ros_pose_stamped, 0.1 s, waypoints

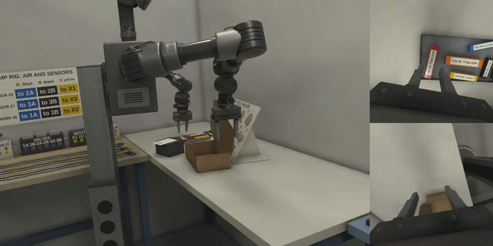R 406 -142 197, 0 7 -100, -100 -5 0, 66. L 323 550 76, -2 21 -98, 99 12 0, 38. Base. Camera 46 -1415 540, 14 97 -21, 98 -16 -7
right_pose: {position: {x: 0.4059, y: -0.1420, z: 0.1973}, orientation: {x: -0.724, y: 0.689, z: 0.024, w: 0.024}}
right_gripper: {position: 0.0664}
left_pose: {position: {x: 0.3226, y: 0.5503, z: 0.0759}, orientation: {x: -0.660, y: -0.744, z: -0.070, w: 0.078}}
left_gripper: {position: 0.0383}
base: {forward: 0.0000, left: 0.0000, turn_left: 0.000}

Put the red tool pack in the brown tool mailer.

right_pose: {position: {x: 0.4054, y: -0.1415, z: 0.1972}, orientation: {x: -0.727, y: 0.686, z: 0.022, w: 0.023}}
left_pose: {position: {x: 0.3207, y: 0.5583, z: 0.0462}, orientation: {x: -0.662, y: -0.742, z: -0.069, w: 0.079}}
